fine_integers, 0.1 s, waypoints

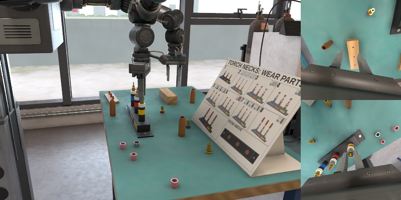R 421 -98 149, 0 0 -100, -40 -92 0, 20. L 640 180 132, 1 0 -100, -94 33 -1, 42. Base. Camera 240 -972 414, 23 92 -31, 97 -24 1
42098,-9784,14926,30739,-6433,76,1962,64041,17972,13210,-18131,25614,-91,4163,0,0,0

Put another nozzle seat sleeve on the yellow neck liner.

42141,-9688,14610,31367,-1723,71,1569,64015,17938,13233,-18131,25612,-94,4163,-5,0,-2
